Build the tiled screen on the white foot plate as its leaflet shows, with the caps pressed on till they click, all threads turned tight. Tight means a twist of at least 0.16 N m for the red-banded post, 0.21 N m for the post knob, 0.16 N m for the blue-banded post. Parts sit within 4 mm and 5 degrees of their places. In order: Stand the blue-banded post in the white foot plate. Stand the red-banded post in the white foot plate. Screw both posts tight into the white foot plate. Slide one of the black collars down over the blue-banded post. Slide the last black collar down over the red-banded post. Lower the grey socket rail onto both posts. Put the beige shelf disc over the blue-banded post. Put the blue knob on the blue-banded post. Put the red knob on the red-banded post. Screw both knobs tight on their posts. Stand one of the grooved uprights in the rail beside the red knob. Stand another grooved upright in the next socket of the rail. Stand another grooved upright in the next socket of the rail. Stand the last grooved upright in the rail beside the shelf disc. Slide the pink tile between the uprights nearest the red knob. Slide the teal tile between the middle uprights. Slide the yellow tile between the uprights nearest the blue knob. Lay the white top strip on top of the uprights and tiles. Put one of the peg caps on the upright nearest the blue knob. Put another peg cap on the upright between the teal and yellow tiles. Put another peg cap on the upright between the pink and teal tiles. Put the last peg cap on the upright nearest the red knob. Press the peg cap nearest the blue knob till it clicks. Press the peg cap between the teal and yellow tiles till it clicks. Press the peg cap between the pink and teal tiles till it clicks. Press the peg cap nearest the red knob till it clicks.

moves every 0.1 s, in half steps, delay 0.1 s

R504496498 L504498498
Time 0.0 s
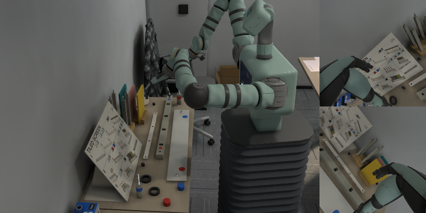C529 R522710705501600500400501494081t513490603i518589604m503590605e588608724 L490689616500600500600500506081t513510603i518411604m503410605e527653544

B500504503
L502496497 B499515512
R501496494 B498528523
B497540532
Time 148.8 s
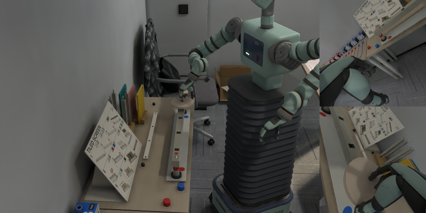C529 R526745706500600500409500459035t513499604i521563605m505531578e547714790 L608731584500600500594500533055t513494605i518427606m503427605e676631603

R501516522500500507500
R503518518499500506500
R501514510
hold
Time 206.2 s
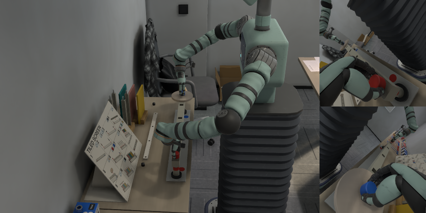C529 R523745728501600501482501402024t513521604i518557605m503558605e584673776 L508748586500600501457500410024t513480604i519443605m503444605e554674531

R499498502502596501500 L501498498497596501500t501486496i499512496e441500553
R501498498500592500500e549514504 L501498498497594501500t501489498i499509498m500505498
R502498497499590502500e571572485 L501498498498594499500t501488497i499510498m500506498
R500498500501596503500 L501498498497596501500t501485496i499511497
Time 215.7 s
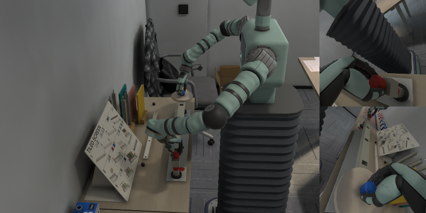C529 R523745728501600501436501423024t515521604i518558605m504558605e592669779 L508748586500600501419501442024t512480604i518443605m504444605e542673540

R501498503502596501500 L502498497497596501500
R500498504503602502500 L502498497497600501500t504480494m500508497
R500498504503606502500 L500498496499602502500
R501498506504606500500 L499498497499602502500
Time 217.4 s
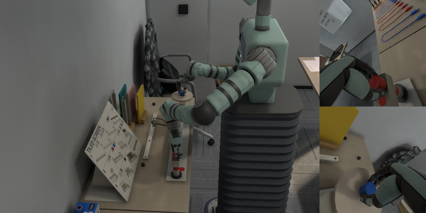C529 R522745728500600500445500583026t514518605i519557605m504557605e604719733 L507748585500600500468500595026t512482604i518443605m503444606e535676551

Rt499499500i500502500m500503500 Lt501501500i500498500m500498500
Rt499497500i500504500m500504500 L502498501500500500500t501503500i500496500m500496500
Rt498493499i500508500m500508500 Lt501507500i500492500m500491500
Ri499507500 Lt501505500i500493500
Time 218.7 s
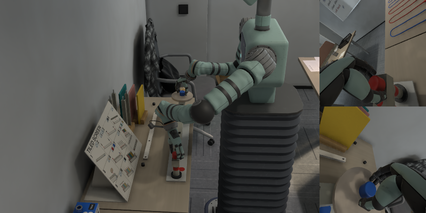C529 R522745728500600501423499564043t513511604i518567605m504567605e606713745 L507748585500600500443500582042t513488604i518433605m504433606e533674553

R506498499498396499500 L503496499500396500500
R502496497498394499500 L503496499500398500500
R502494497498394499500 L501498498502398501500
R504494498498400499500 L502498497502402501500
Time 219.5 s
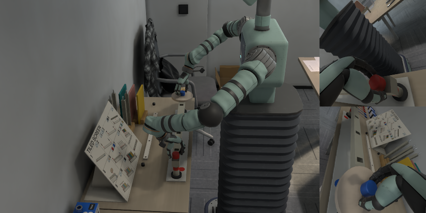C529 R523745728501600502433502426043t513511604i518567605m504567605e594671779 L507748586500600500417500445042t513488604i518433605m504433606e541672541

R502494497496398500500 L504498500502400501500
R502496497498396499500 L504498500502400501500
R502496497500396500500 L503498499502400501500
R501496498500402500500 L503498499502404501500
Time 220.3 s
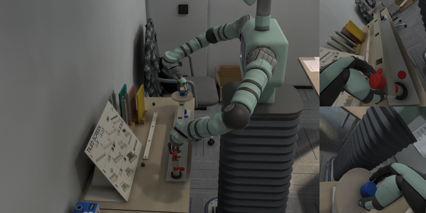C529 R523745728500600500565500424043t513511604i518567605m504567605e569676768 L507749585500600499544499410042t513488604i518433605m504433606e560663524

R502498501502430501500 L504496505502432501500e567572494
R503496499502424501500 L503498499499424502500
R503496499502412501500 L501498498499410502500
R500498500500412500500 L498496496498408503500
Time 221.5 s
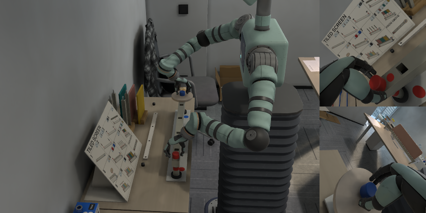C529 R522745728500600500597500526043t513511604i518567605m504567605e556676757 L507748586500600500600500500042t513488604i518433605m504433606e581693531

Rt500505500i500495500m500495500 Lt500495500i500505500m500506500
Rt500504500i500495500m500495500 Lt500496500i500505500m500505500
Rt500504500i500495500m500495500 Lt500496500i500505500m500505500
Rt500504500i500495500m500495500 Lt500501500i500505500m500505500
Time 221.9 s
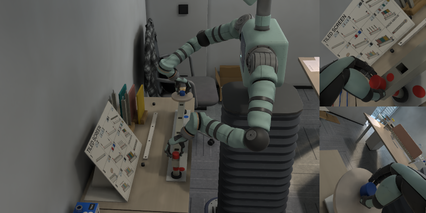C529 R522745728500600500597500525032t513516604i518561605m504561605e556676757 L507748586500600500600500500031t513483605i518439605m504440605e581693531

Rt500499500i500495500m500495500 Lt500501500i500505500m500505500
Rt500503500i500498500m500499500 Lt500495499i500503499m500501499
Rt501511498i500494499m500497499 Lt501486497i500506498m500502498
Rt502520495i499490497m500495498 Lt502479495i499511497m500504498
R503496499500510500500t502521494i499488496m500494497 L502496501500510500500t502479494i499512496m500506498
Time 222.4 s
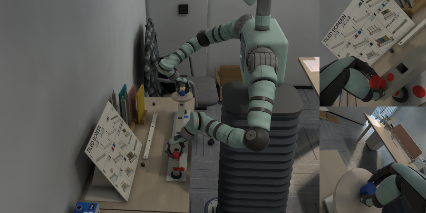C529 R522745728500600500597500525026t513518605i518557606m504557606e556676757 L507748586500600500600500500026t513481604i518443605m503443605e580693531

R503496499500530500500t501516496i499490497m500494498 L502496501500532500500t501482495
R503496499500556500500t500517496i500490497m500493498 L502498501501558498500t500485496i500510497
R504496498499582502500t500515496i500491497m500494498 L503498502501584498500t501483495i500511497
R503496499499592502500 L504498500500592500500t501481495i500512497
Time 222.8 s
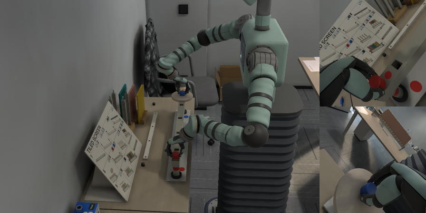C529 R523745728500600500600500493025t513519604i518556605m503557605e557676759 L507749586501600500594499467025t512481604i518443605m503444605e578686526

R503496499500582500500 L504496500502582501500t502480494i500513496m501507498
R501496498500572500500 L504496500503572499500
R500496500500568500500i499491498 L502498497500568500500
R500496500499568502500t501516496i499489497m501492498 L500498496498568499500
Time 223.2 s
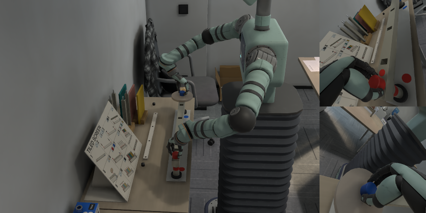C529 R523745728500600501581500442025t513520604i519556605m503558605e564676765 L508748586500600500563500423024t511480604i518444605m503443605e565666522

R501496498499568502500t501518495i499487496m501491497 L501496498500568500500
R501496498500574500500t501519495i498485496m501490497 L503498499502576501500
R500496500502588501500i498486496 L503498499501592498500
R500498500501598503500 L503496499501602498500
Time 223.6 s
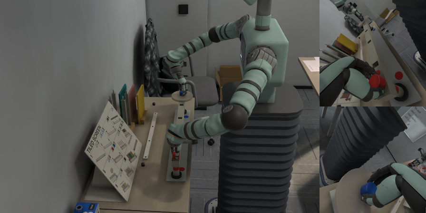C529 R523745728501600500539500408024t513521604i519556605m504558606e574676771 L508748586499600500515500401024t513480604i519443605m504443605e558667526

R499498502499602502500t501519494 L503498499500604500500
R498498503499602502500 L503498499497604501500
R498498503502598501500 L503496499497600501500
R500498504502594501500e541488514 L503496499498594499500e447502552
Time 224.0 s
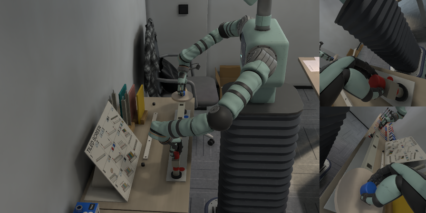C529 R523745727501600500454501411024t515521604i518557606m504558606e589672778 L508748586499600501433500425024t512479604i519443605m504443605e547672536

R501498503499592502500e555530499 L501498498498594499500
R501500503501592503500 L501496498497594501500t504482495i498514496
R501500503502596501500 L503496499499598502500
R500498504502602501500 L501498498499602502500
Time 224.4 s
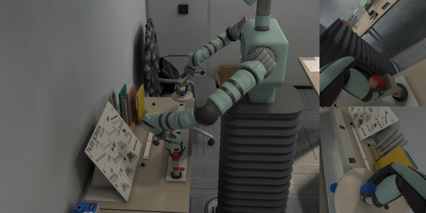C529 R523745727501600499407501462024t515521604i518557606m504557606e600678777 L508748586500600501401500489024t512480604i518443605m503443605e537673547

R500498504503606502500t498519494 L501498498499602502500
R501498506504606500500 L501496498497600501500
R501498506503604499500t496517495i499488496m500493497 L500498500497602501500
R502498504503600499500t497519494i499486495 L500498500499598502500
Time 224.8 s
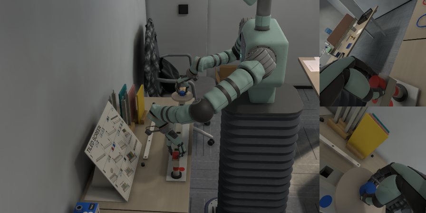C529 R522745728500600499409500541024t515520604i518557605m504556605e607701762 L508749585500600500423500563024t513481604i517444605m503444605e533674553

R504498505503582499500t497521494 L500496500500580500500
R505498503503558499500i499487496 L500496500500556500500
R505498503503530499500m500493498 L502496501499530502500
hold
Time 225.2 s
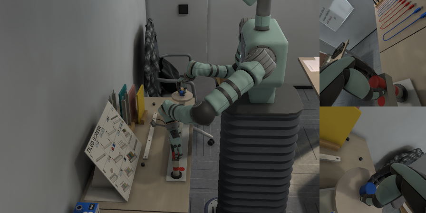C529 R522745728500600499443500582024t514519604i518556605m504556605e604717737 L507749585501600500467500594025t513481604i517444605m503444605e534676552

R505498503 Lt502480494i500512496
R505498503501500498500
hold
hold
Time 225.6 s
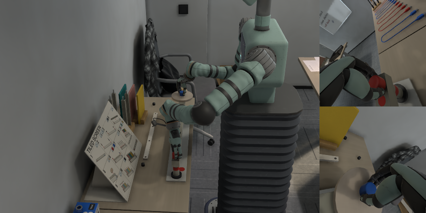C529 R522745728500600500445500584025t514519604i518556605m504556605e603718734 L507749585500600499469501595024t513481604i517444605m503444605e535676552

Rt498516496i499490497m500495498 Lt502485497i500509498m500506498
Rt499505499i500497499m500498499 Lt501495499i500503499m500502499
Rt500499500i500501500m500501500 Lt500501500i500499500m500499500
Rt500499500i500501500m500501500 Lt500501500i500499500m500498500
Rt499499500i500502500m500502500 Lt500501500i500498500m500498500
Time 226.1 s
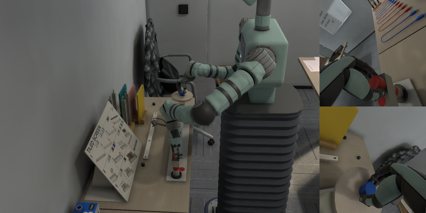C529 R522745728500600500445500584027t515517605i518557605m504557605e603718734 L507748585500600499469501595027t512482604i518443605m503443605e535676552

Rt499499500i500502500m500503500 L502498501t501502500i500498500m500498500
Rt499496500i500506500m500507500 Lt501505500i500494500m500494500
Rt498493499i500508500m500509500 Lt500506500i500492500m500492500
Rt498495500 Lt500504500
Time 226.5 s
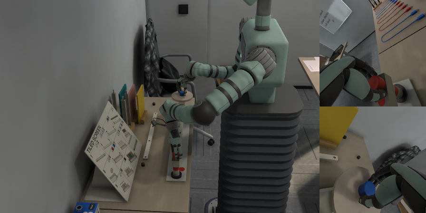C529 R522745728500600500445500583035t514514605i518562605m504562605e604718734 L507748585500600500468500595035t513486604i518438605m503438605e535676552

Rt499498500 Li500496500
hold
Rt500501500
R503498499500496500500 L503498499502496501500
R501498498499478502500 L503498499502478501500
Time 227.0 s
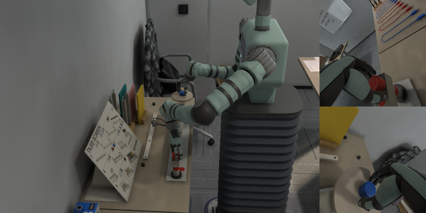C529 R522745728500600500445500583044t513511605i518567605m504567605e604718735 L507748585500600500468500595043t513489604i518433605m503433605e535676552

R500496500499454502500 L503496499500454500500
R502496501500428500500e515436617 L502496501500428500500
R503498502500406500500 L502496501500408500500
R503498502498398499500 L503496502501400498500
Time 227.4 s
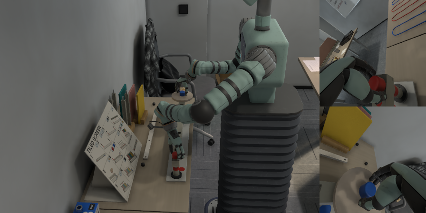C529 R522745728500600501420499560043t513511604i518567605m504567605e606711750 L507749585500600500438499578043t513489604i518433605m503433605e533674553

R503496499498396499500 L502496501500398500500
R504496498498396499500 L501498498500398500500
R505496496498396499500 L502498497500398500500
R504494498496400500500 L504498498502404501500
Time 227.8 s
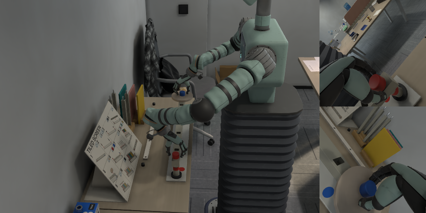C529 R522746728501600502401501485043t513511604i518567605m504567605e605687773 L507748586500600500401500511043t513489604i518433605m503433605e534673550

R501494503496408500500 L504498498502408501500
R499494506500412500500 L504498498503410499500
R500494504500408500500 L503498499502410501500
R500494500497404501500 L503498499500406500500
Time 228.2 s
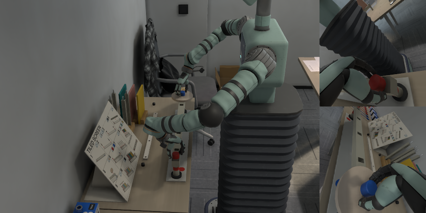C529 R523746728501600502436502423043t513511604i518567605m504567605e592668780 L508748586500600500419500442043t513489604i518433605m503433605e542673541

R502494497496398500500 L503496499502402501500
R502494497498396499500 L503496499501400503500
R501496498500396500500 L503498499501398503500e553474455
R501496498500404500500 L503500499502406501500
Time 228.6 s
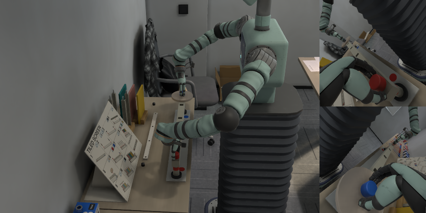C529 R523745728500600500506500400043t513511604i518567605m504567605e581673775 L507748586500600499481499402043t513489604i518433605m503433605e554670530

R501496498501418498500 L503498499502422501500
R500498500501430498500 L504498500499432502500
R500498500501432498500 L507498504500434500500e517488487
R502496501501432498500 L507496507502436501500e545534488
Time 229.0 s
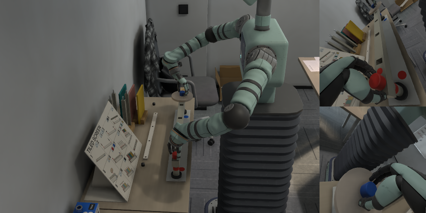C529 R523745728500600500565500424043t513511604i518567605m504567605e568675768 L507749585501600499544499410043t513489604i518433605m503433605e560663524

R502496501502434501500 L504496505502436501500e566568492
R503496499502428501500 L500496500499428502500
R503496499502414501500 L499498497499412502500
R502498501500410500500 L498496496499406502500
